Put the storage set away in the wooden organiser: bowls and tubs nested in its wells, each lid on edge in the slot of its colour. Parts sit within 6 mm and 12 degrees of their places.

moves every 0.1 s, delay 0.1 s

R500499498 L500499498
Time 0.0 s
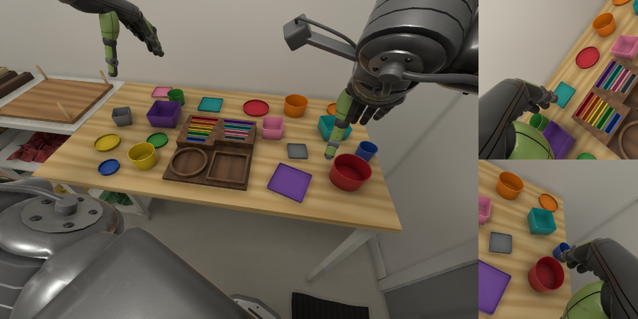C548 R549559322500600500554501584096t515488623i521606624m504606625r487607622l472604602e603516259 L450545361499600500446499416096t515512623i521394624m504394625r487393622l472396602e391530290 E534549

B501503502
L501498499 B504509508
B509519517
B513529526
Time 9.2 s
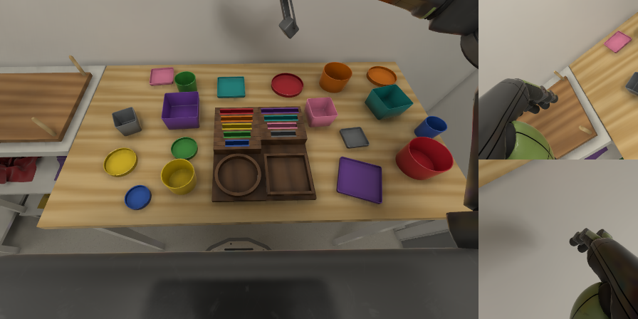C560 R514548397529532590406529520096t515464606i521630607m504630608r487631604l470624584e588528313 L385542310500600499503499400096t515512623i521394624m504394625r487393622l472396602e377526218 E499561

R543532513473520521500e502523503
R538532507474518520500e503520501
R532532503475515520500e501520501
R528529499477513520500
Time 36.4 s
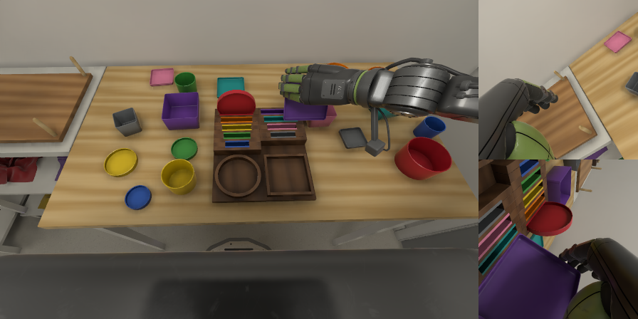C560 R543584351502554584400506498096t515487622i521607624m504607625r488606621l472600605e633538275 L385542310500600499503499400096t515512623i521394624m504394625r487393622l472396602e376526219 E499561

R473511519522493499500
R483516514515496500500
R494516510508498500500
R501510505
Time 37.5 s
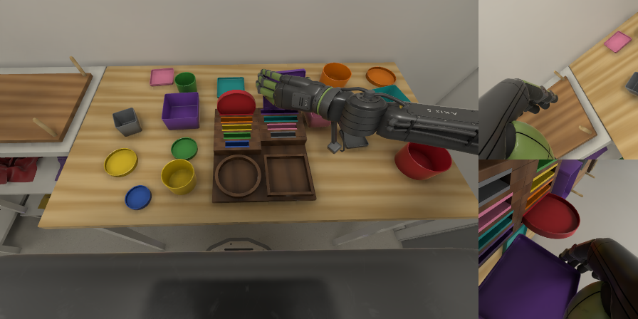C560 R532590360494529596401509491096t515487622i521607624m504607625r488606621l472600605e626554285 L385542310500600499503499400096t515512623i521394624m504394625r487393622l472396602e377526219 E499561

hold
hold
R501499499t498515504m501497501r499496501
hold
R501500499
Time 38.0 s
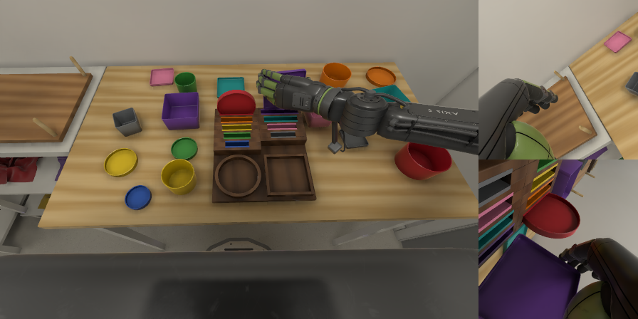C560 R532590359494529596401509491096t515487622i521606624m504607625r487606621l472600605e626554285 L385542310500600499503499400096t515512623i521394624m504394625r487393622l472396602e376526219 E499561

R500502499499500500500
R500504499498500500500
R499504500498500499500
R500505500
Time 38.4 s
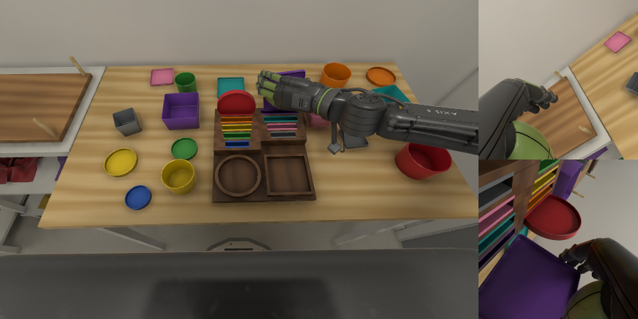C560 R532591359494530595401509491096t514487623i521606624m504607625r487606621l472600605e626554285 L385542310500600499503499400096t515512623i521394624m504394625r487393622l472396602e376526219 E499561

R500504500
R501503501t500516503m500497500
R501501503
R500501502
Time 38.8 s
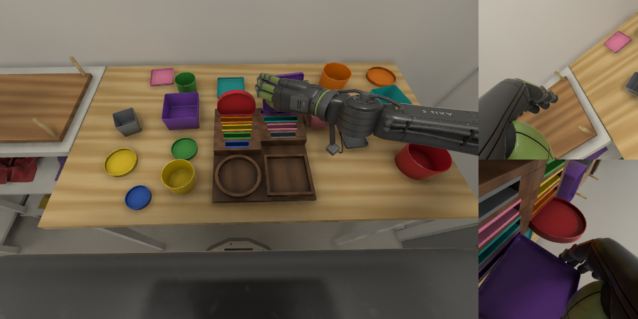C560 R532593360494531595401510491096t514487623i521606624m504607625r487606621l472600605e626555286 L385542310500600499503499400096t515512623i521394624m504394625r487393622l472396602e377526219 E499561

R499501501
R499502499502500501500
R500503496503500501500
R501504495504500501500
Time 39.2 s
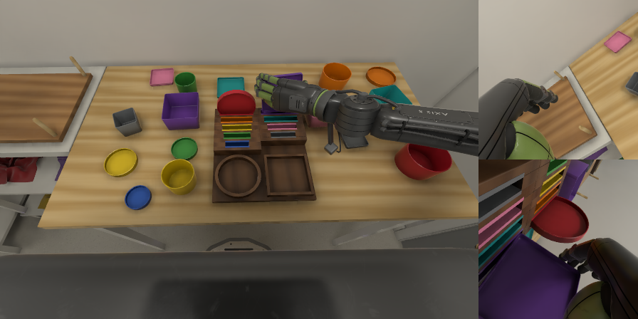C560 R531594360494530595401509491096t515487622i521606624m504607625r487606621l472600605e625556286 L385542310500600499503499400096t515512623i521394624m504394625r487393622l472396602e377526219 E499561

R502503495504501502500
R503503496504501503500
R503504496504500503500
R503505496504500503500
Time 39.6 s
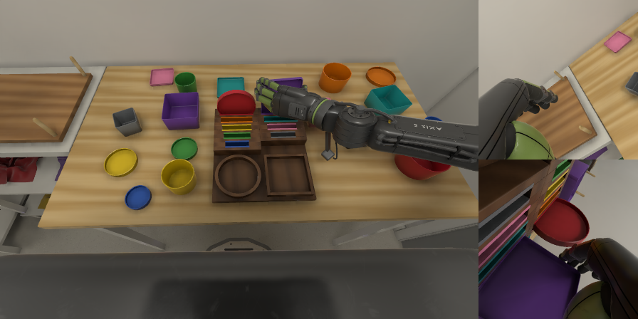C560 R532595359494525597401507492096t515487622i521606624m504607625r487606621l472600605e626562283 L385542310500600499503499400096t515512623i521394624m504394625r487393622l472396602e376526219 E499561

R503504497504501503500
R503504497503501503500
R502505497503500502500
R502505497503500502500
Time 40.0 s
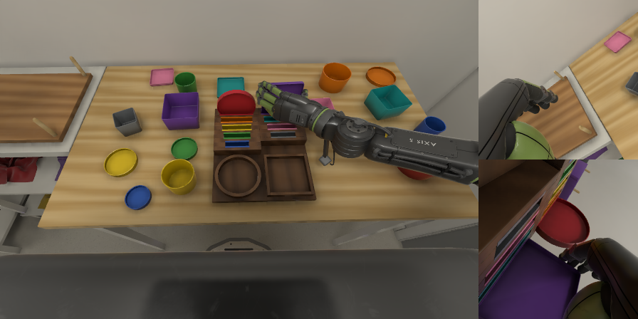C560 R533597358494520598400503493096t515487622i521606624m504607625r487606621l472600605e626568280 L385542310500600499503499400096t515512623i521394624m504394625r487393622l472396602e376526219 E499561

R502505497504500502500
R502505497t499513503i500492502r501497501
R502503498502500501500t500505501i500497501m500499500r500499500
Rt500499500i500501500m500501500r500501500l500501500
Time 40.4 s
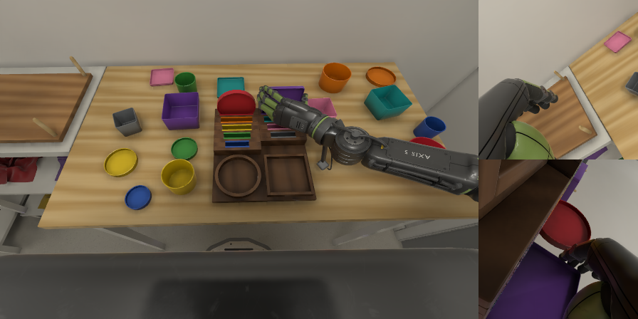C560 R533600357494515599400501493096t515487622i521606624m504607625r487606621l472600605e626573276 L385542310500600499503499400096t515512623i521394624m504394625r487393622l472396602e376526219 E499561

Rt500497499i500503498m500503498r500503499l500502499
Rt500496499i500506497m500505497r500505498l500504498
Rt500492496i500507496m500507496r500506497l500509494
Rt500495497i500504497m500503499r500504498
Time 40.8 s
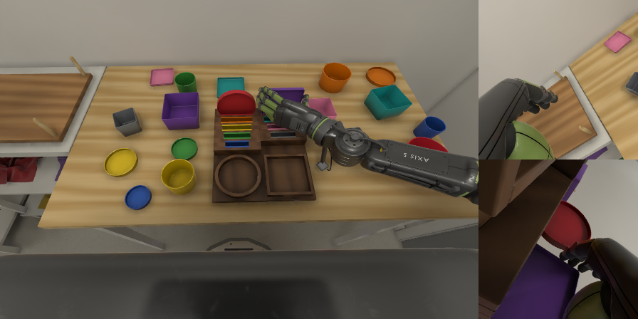C560 R533600356493514599400500493096t515483621i521611621m504611622r487610620l472603603e626574276 L385542310500600499503499400096t515512623i521394624m504394625r487393622l472396602e376526219 E499561

Rt500499498i500499500
Rt500502500l500502498
Rr501500500l499502498
hold
Rl499502499
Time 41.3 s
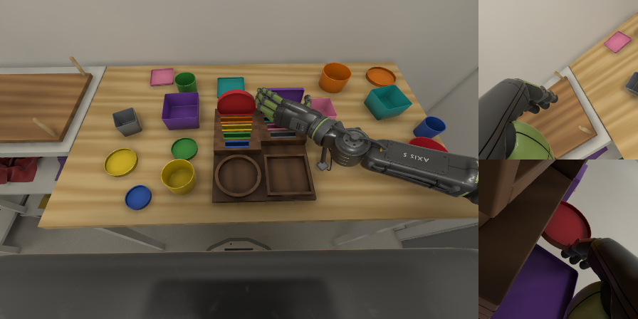C560 R533600356493514599400500493096t515481619i521612621m504613622r488613618l473606601e626574276 L385542310500600499503499400096t515512623i521394624m504394625r487393622l472396602e376526219 E499561

hold
Rl500503498
Rl500503498 Li499500500m500504500
Li498500500m500524497r500516501l500505502
Li496500500m501551480r500543492l502529507
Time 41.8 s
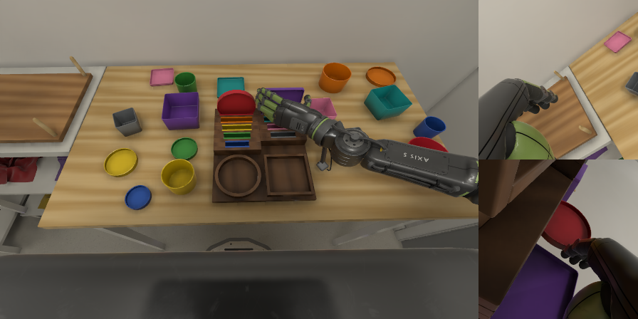C560 R533600356493514599400500493096t515481619i521612621m504613622r488613618l472609599e626574276 L385542310500600499503499400096t515512623i521394624m504396625r487393622l472396602e376526219 E499561

Li495500500m502555456r502562465l506558491
Lm502535456r503549448l507559464
Lm501513472r503523457l505534455
Lr501504479l501508466
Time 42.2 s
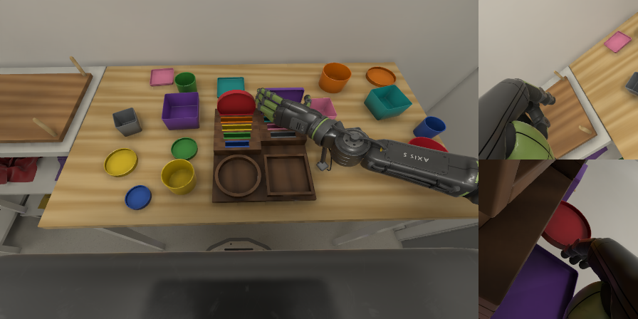C560 R533600356493514599400500493096t515481619i521612621m504613622r488613618l472610598e626574276 L385542310500600499503499400072t515512623i516395624m506454586r489456590l477453595e376526219 E499561

Lm500501495l500500488
Lr500500496l501500495
R501495495
R502489488499501500500t500503502i500497502m500496502r500496502l500495503
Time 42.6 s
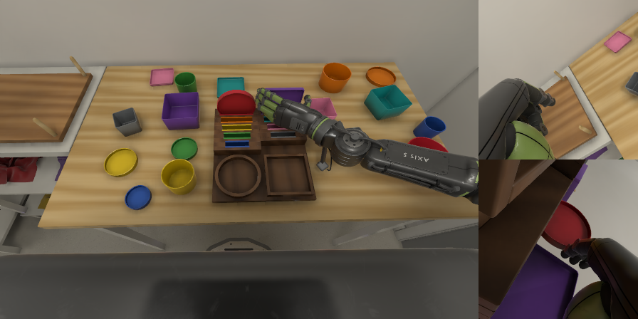C560 R533600356493514599400500493096t515481619i521612621m504613622r488613618l472610598e626574276 L385542310500600499503499400071t515512623i515396624m506456575r490460569l479462562e376526219 E499561

R506478485495507502500t500504503i500496503m500495503r500495503l500495504
R510469486489514504500t500505503i500495503m500495503r500495503 Ll500500499
R514469493484519505500t500504502i500497501m500499500r500497502
R517475503482522506500t500507502i500495502m500497501
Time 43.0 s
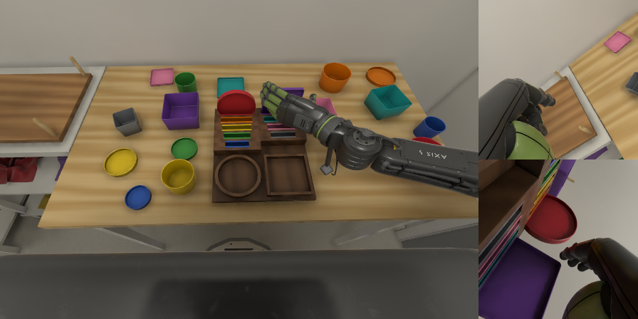C560 R536592351503522597400497504096t515484622i521609623m504608625r488609621l472605602e629567276 L385542310500600499503499400071t515512623i515396624m506456574r490460567l479461560e376526219 E499561

R519478509481523507500t500502501i500499501m500499501
R520478511480524507500m500499501e491479524
R522480512481524509500
R525484514482524511500
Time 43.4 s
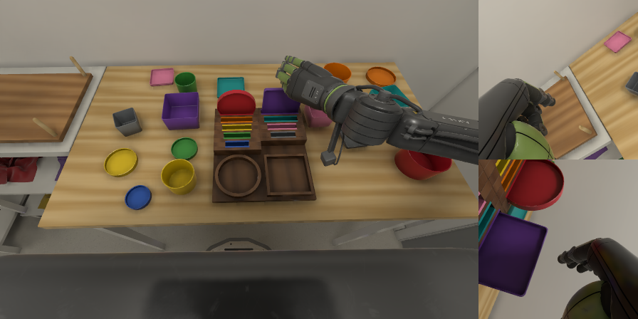C560 R545583354530549582407495537096t515489623i521604625m504607626r488607622l472605602e626559284 L385542310500600499503499400071t515512623i515396624m506456574r490460567l479461559e376526219 E499561

R529490516484523514500
R533494519487523516500
R537500521489523518500
R539505522491523519500
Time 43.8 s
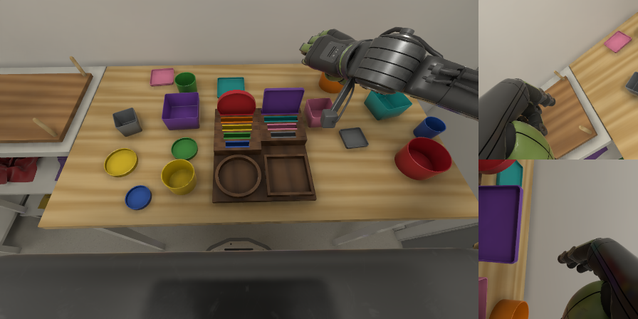C560 R559579361542576550431491572096t515488623i521604625m504607625r488607622l472605602e625554287 L385542310500600499503499400071t515512623i515396624m506456574r490460567l479461559e377526219 E499561

R542508523493523520500
R543510523495522521500
R543511523496522521500e506502490
R543511523496522520500e504499494
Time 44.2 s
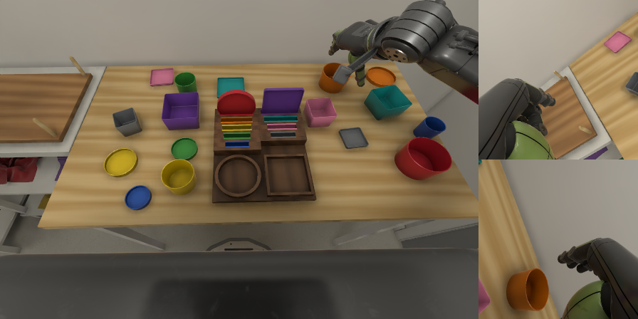C560 R573583370532590530458485590096t515488623i521604625m504607625r488607622l472605602e627555284 L385542310500600499503499400071t515512623i515396624m506456574r490460567l479461559e376526218 E499561

R543510524495522521500e501502498
R543511523495522521500e499504501
R544512523496522521500
R544513523497522520500
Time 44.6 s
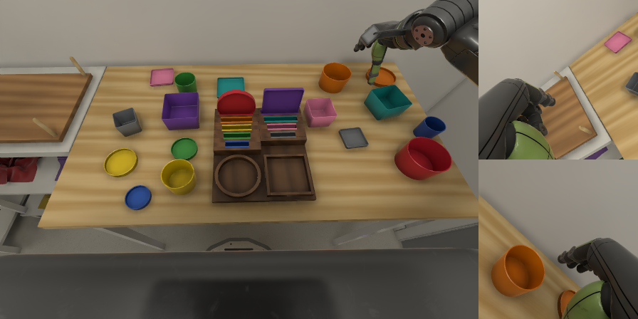C560 R590588380509599515495486599096t515488623i521604625m504607625r488607622l472605602e627555283 L385542310500600499503499400071t515512623i515396624m506456574r490460567l479461559e376526219 E499561

R545516523499523521500
R546520523501523521500
R547523523503523520500
R547525524506524519500
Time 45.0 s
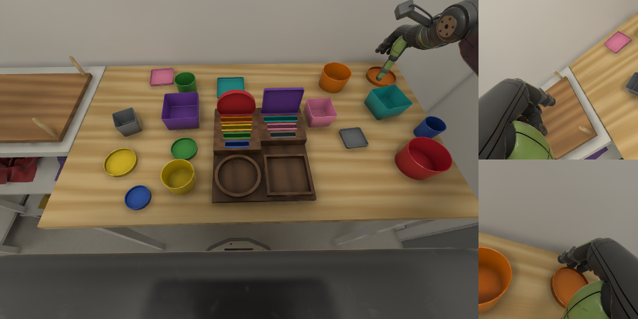C560 R608596390482598512532494595096t515488623i521604625m504607625r488607622l472605602e625559286 L385542310500600499503499400071t515512623i515396624m506456574r490460567l479461559e376526219 E499561

R545527523508523517500
R541528521509521515500
R531521516508516511500
R520514510505511506500
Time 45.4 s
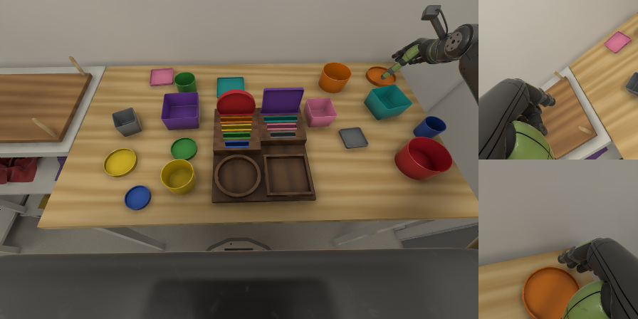C560 R626607401463588530562499578096t515488623i521604625m504607625r488607622l472605602e619564291 L385542310500600499503499400071t515512623i515396624m506456574r490460567l479461559e376526218 E499561

R510506505503506503500
hold
hold
hold
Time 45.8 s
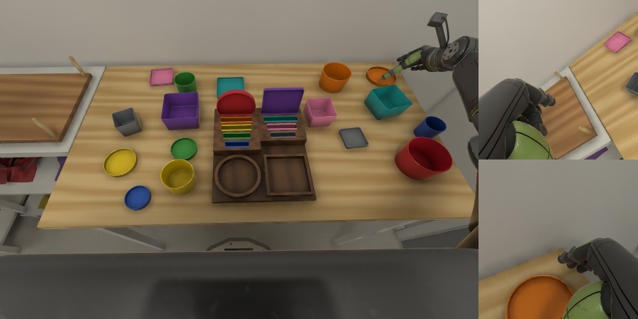C560 R632612405461584538570501571096t515488623i521604625m504607625r488607622l472605602e615566294 L385542310500600499503499400071t515512623i515396624m506456574r490460567l479461559e376526218 E499561

R500499499
hold
hold
R499498499
hold
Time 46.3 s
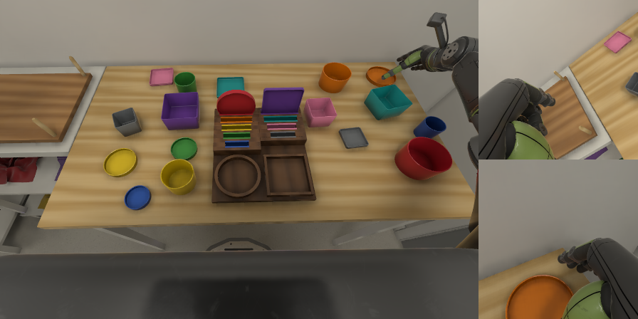C560 R631611405461584538570500571096t515488623i521604625m504607625r488607622l472605602e615566294 L385542310500600499503499400071t515512623i515396624m506456574r490460567l479461559e376526218 E499561

R499498499
hold
hold
hold
L500500501500500499500
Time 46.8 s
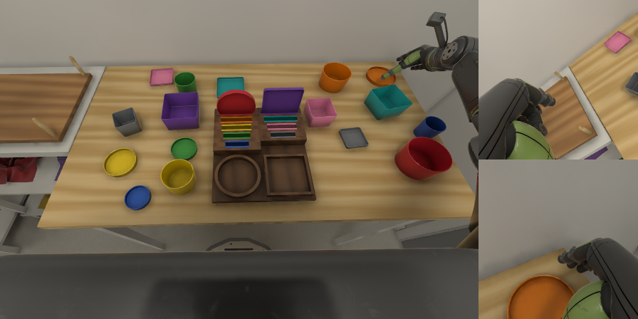C560 R631611405461584538570500571096t515488623i521604625m504607625r488607622l472605602e615566294 L385542310500600499503499400071t515512623i515396624m506456574r490460567l479461559e376526218 E499561

L500502505501499498500
L501506510502499496500e496509510
L501509515502498494500e495512514
R500499499 L502511521502498492500e494516518
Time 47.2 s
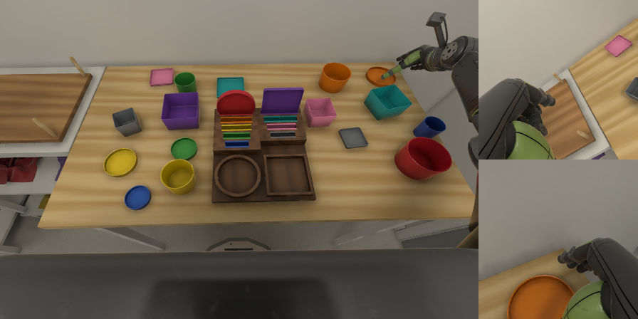C560 R631611405461584538570500571096t515488623i521604625m504607625r488607622l472605602e615566294 L385544314504600501504501400071t515512623i515396624m506456574r490460567l479461559e375529221 E499561

L504514526502497491500e494519523
L508516531502497490500e494523528
L512518535502497489500e496524532
L517520540502497488500
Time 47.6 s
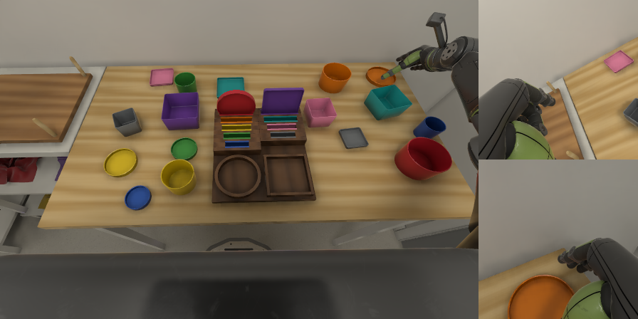C560 R631611405461584538570500571096t515488623i521604625m504607625r488607622l472605602e615566294 L388551326518598504508502400071t515512623i515396624m506456574r490460567l479461559e373537230 E499561

L522522544501497488500
L529522547501498488500e504524544
L537522549500498489500e509522546
L544520549500498490500e514521550
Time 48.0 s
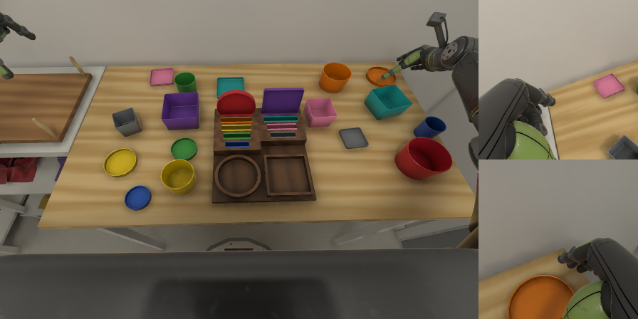C560 R631611404461584538570500571096t515488623i521604625m504607625r488607622l472605602e615566294 L399561346536593506512502401071t515512623i515396624m506456574r490460567l479461559e373547248 E499561

L551519548499499490500e519520552
L557517547499500491500e523515551
L563515544500500493500e527512550
L567512540500500494500e531509548
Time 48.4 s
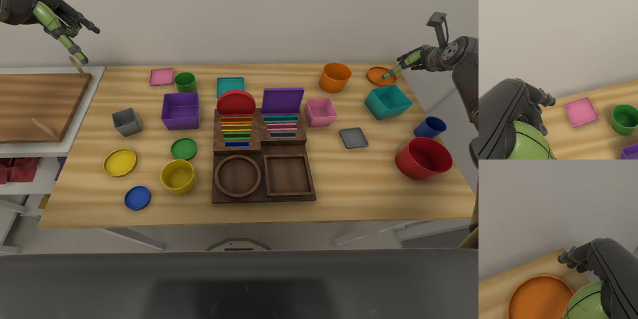C560 R631611404461584538570500571096t515488623i521604625m504607625r488607622l472605602e615566293 L422569367548587505513498401071t515512623i515396624m506456574r490460567l479461559e380555270 E499561

L570509535500501495500e534505546
L570506530500502497500e537503543
L570505524500502498500e538502538
L567502519501502498500e537499533
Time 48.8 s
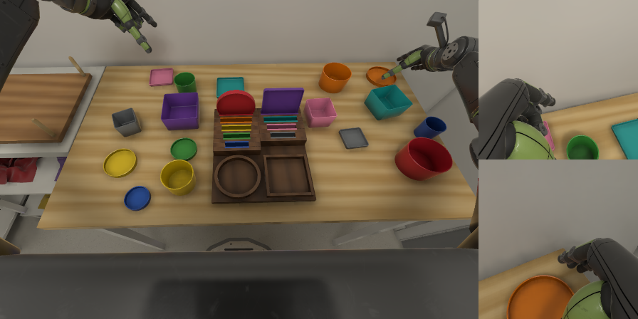C560 R631611404461584538570500571096t515488623i521604625m504607625r488607622l472605602e615566293 L452573382554584502511496401071t515512623i515396624m506456574r490460567l479461559e394558289 E499561

L563500514502502499500e536498528
L557499510502502500500e534496524
L551498506502502500500e531494520
L543498504502501500500e528496516
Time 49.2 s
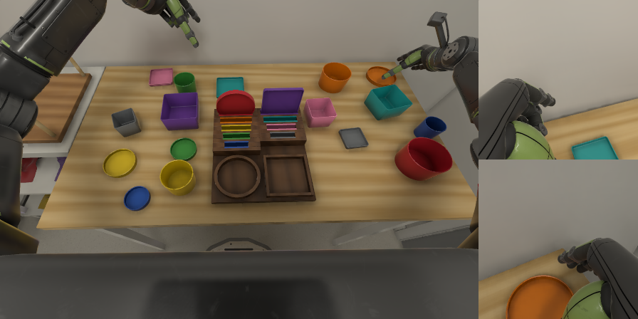C560 R631611404461584538570500571096t515488623i521604625m504607625r488607622l472605602e615566293 L479574389555584502507498400071t515512623i515396624m506456574r490460567l479461559e409557302 E499561

L535498502502501500500e523496512
L526498500502501500500
L518498499
L508498499
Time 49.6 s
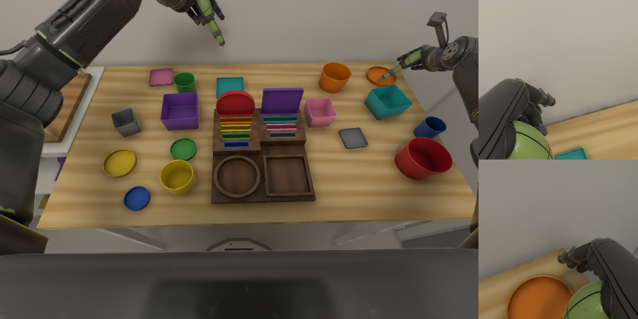C560 R631612404461584538570500571096t515488623i521604625m504607625r488607622l472605602e615566293 L493573390554584503505500400071t515512623i515396624m506456574r490460567l479461559e418555308 E499561

hold
hold
hold
L499499499
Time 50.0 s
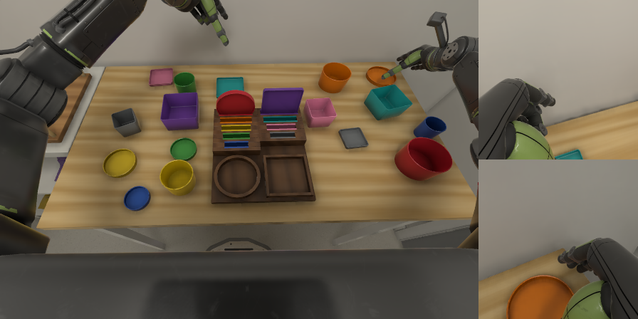C560 R631611404461584538570500572096t515488623i521604625m504607625r488607622l472605602e615566293 L495573390554584503505500400071t515512623i515396624m506456574r490460567l479461559e420555308 E499561

L499501499
L499506499
L499515498
L498529498
L498540499
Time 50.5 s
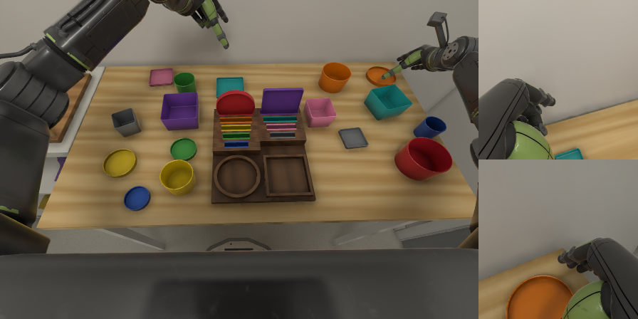C560 R631612404461584538570500571096t515488623i521604625m504607625r488607622l472605602e615566293 L495577390554584503505500400071t515512623i515396624m506456574r490460567l479461559e419557308 E499561

L499549499500501500500e501522495
L499552499e501522494
L498549499
L498542498
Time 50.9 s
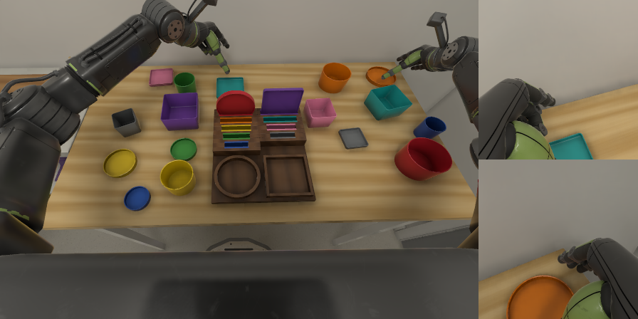C560 R631612404461584538570500572096t515488623i521604625m504607625r488607622l472605602e615566293 L494599390554584502504500400071t515512623i515396624m506456574r490460567l479461559e419568305 E499561

L499528498
L499516499
hold
L499500499
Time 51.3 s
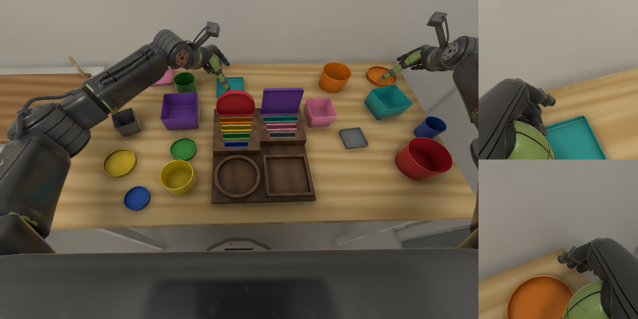C560 R631611404461584538570500571096t515488623i521604625m504607625r488607622l472605602e615566293 L494610390555584503504500400071t515512623i515396624m506456574r490460567l479461559e420572304 E499561

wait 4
L498498498
hold
L499498498
hold
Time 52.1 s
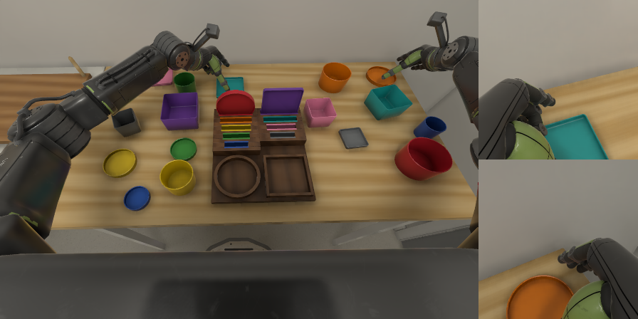C560 R631611404461584538570500571096t515488623i521604625m504607625r488607622l472605602e615566293 L494610390554584503505500400071t515512623i515396624m506456574r490460567l479461559e420573304 E499561

hold
L499499499
L500503499
L502509498
L503516498
L502520498
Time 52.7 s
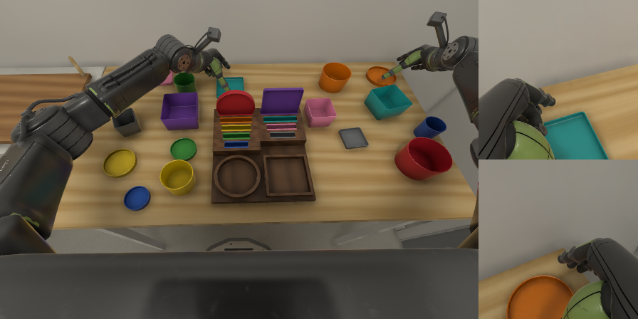C560 R631611404461584538570500571096t515488623i521604625m504607625r488607622l472605602e615566293 L495613390555584503504500400071t515512623i515396624m506456574r490460567l479461559e421574303 E499561

L501518498
L500512498t500495501i500505501
L499507499t500488501i500511501
Lt500492501i500508501
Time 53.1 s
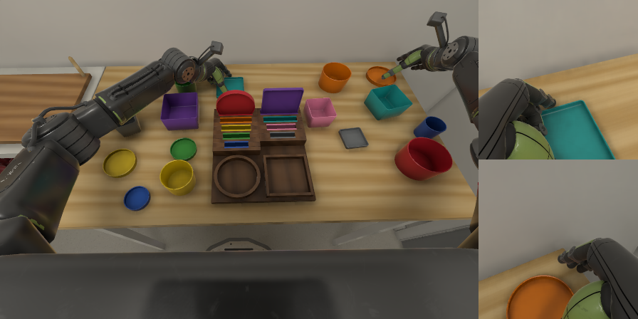C560 R631611404461584538570500571096t515488623i521604625m504607625r488607622l472605602e615566293 L496620389555584503504500400066t515510624i515400626m506456574r490460567l479461559e422577302 E499561

L499500499t500497501i500499500
Lt500493502i500503501m500500499r500499498l500499499
Lt500488503i500510503m500500497r500500497l500500497
Lt499487503i500513503
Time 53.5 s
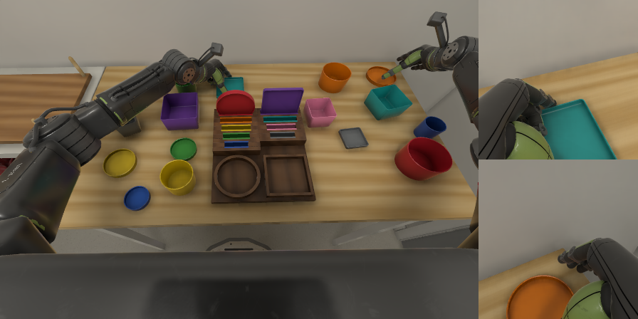C560 R631611404461584538570500571096t515488623i521604625m504607625r488607622l472605602e615566293 L496621390555584503504500400063t516507624i515400626m506456574r490460566l479461559e423578303 E499561

L499498499m500500497r500500497l501500497
L500491498500501501500t499486502m500500497r500500497
L502482497501502503500m500500497r500500497l501499498
L508465493502506507500t500487502m500500497r500500497l500500498e500479509
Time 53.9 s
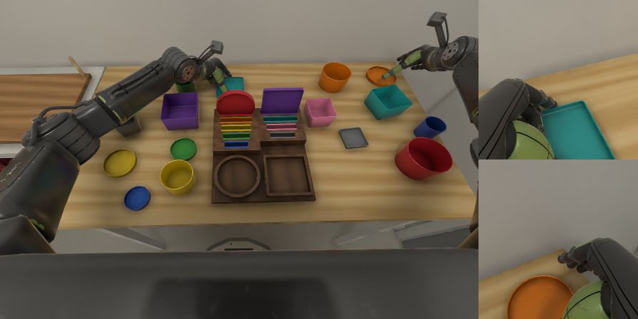C560 R631611404461584538570500571096t515488623i521604625m504607625r488607622l472605602e615566293 L496619389554584502503500400063t515507625i515402626m506456570r491460562l479461555e422577303 E499561

L514453488502512511500e503468514
L521445484503517516500t501487502m500500497r500500497l500500498
L525447481503520520500
L527450478505522522500m500500497r499499498l500499498
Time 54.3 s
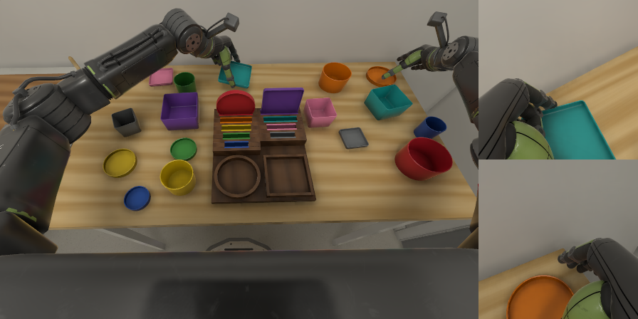C560 R631611404461584538570500571096t515488623i521604625m504607625r488607622l472605602e615566293 L502599384536593497484503401063t515507624i515402626m506456567r491460559l479461553e423565308 E499561

L526457475506522522500
L525464472508522521500m500499498l500499499
L524472470510522520500m500499498r500499499l500499499
L524479467512522519500e517476505
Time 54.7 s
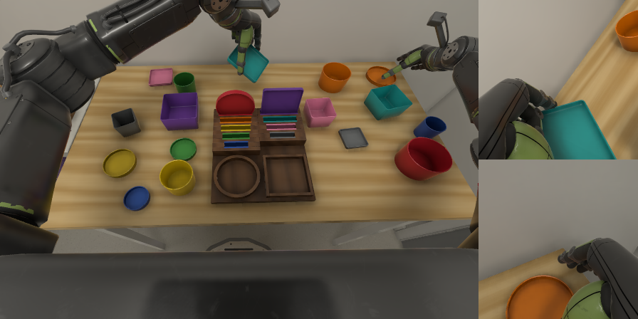C560 R631611404461584538570500571096t515488623i521604625m504607625r488607622l472605602e615566293 L512583374504600500452502412063t515507624i515402626m506455564r490459557l479459552e432550313 E499561

L524485465513522518500e516478503
L523490464514522517500i500511502r500498499l500499500e515483502
L521494464515521516500e513486501
L520499466516521516500e514489501
